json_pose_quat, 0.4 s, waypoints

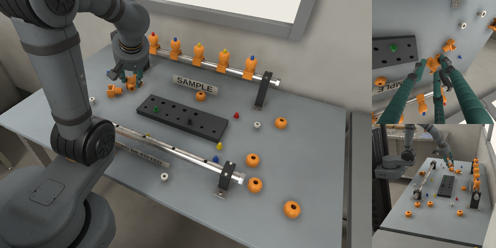R 545 128 122, 33 36 -87, -68 74 5, 43. Base. Camera -3 -333 600, 64 30 -71, 43 -90 1
{"arm": {"position": [0.545, 0.128, 0.122], "rotation": [0.225, -0.345, 0.904, 0.115], "gripper": 0.043}, "base": [0.000, 0.000, 0.000]}

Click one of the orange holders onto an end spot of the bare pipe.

{"arm": {"position": [0.477, 0.144, 0.125], "rotation": [0.199, -0.177, 0.919, 0.292], "gripper": 0.030}}
